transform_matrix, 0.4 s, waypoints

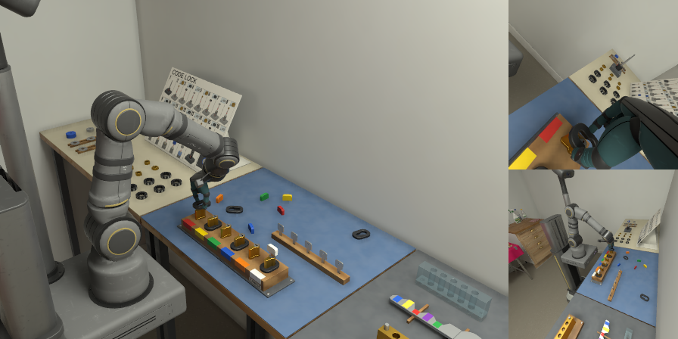R 363 101 91, 0 0 -100, 3 100 0, 18, tips 16 18 105, 12 58 105, 6 38 53. Base. Camera -308 -900 823, 58 67 -47, 76 -65 1
matrix: -1.000 0.027 0.005 0.363 0.027 1.000 0.000 0.101 -0.005 0.000 -1.000 0.091; gripper: 0.018; thumb: 0.016 0.018 0.105; index: 0.012 0.058 0.105; middle: 0.006 0.038 0.053
base: 0.000 0.000 0.000

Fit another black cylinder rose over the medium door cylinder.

matrix: -1.000 0.004 0.002 0.359 0.004 1.000 0.002 0.107 -0.002 0.002 -1.000 0.086; gripper: 0.002; thumb: 0.016 0.040 0.098; index: 0.016 0.038 0.099; middle: 0.006 0.037 0.053
